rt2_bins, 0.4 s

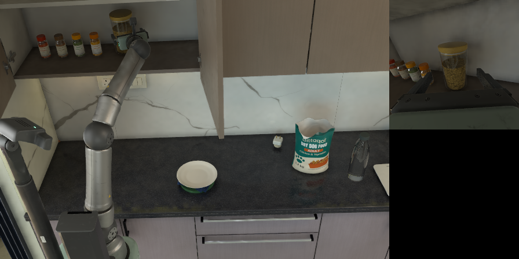R 636 -89 682, 92 36 -14, 36 -93 1, 110. Camera -1010 -435 1452, 79 5 -61, 2 -100 -5

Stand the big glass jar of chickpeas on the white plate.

0 156 140 123 128 128 128 1
